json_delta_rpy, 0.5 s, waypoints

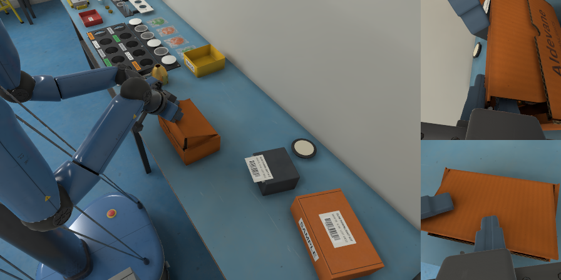R 441 -22 943, 54 21 -82, 36 -93 0, 0. L 461 61 907, 51 -82 -26, -36 7 -93, 18. Base. Camera 218 -615 1578, 32 55 -77, 87 -50 0

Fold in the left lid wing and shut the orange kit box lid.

{"right": {"position": {"x": -0.2, "y": -0.2, "z": -0.7}, "rotation": {"roll": 0.0, "pitch": 0.1, "yaw": 0.0}}, "left": {"position": {"x": -0.6, "y": 52.1, "z": 4.8}, "rotation": {"roll": 0.0, "pitch": 0.0, "yaw": -0.5}, "grip": 0.22}}
